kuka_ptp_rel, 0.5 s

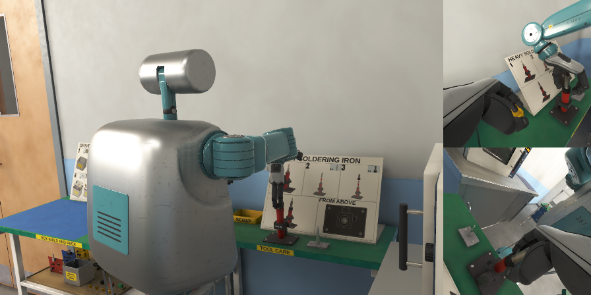R joints 94 -12 -103 36 -71 116 17, 476 -32 137, 0 0 -100, -84 -54 0, 33, tips 15 23 124, 21 71 125, 4 71 125. L joints 32 62 -28 142 48 -66 72, 416 168 199, 7 -50 -86, -100 0 -8, 21, tips 15 -29 124, 21 -65 126, 4 -65 125. Torso joints 316. Base. Camera -626 -941 586, 67 72 -17, 72 -69 -7

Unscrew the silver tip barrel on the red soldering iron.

R: PTP_REL {A1 -0.99, A2 18.36, A3 5.95, A4 17.54, A5 16.06, A6 -22.38, A7 52.03}
R: GRIP(33.5)
L: PTP_REL {A1 -0.19, A2 0.07, A3 0.00, A4 -0.04, A5 -0.08, A6 0.18, A7 -0.03}
